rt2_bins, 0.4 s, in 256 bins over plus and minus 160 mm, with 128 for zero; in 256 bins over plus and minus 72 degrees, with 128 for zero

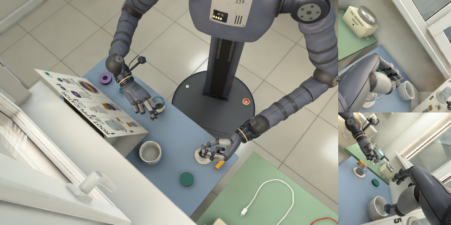R 430 -201 171, 44 37 -82, 37 76 54, 60, tips 15 9 125, 23 85 126, 7 84 125, -10 40 66, -21 39 60. L 487 39 125, 19 -97 -11, -96 -21 17, 0, tips 15 -41 124, 24 -52 126, 6 -53 125, -10 -43 56, -22 -42 51. Base. Camera 809 60 1144, -38 -17 -91, -31 95 -5

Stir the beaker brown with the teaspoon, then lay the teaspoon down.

0 128 128 128 128 128 128 94 128 128 128 128 128 128 128 128 128 128 128 128 128 128 128 129 119 128 128 128 128 255 128 128 128 128 128 128 128 128 128 128 128 128 128 128 128 128 128 128
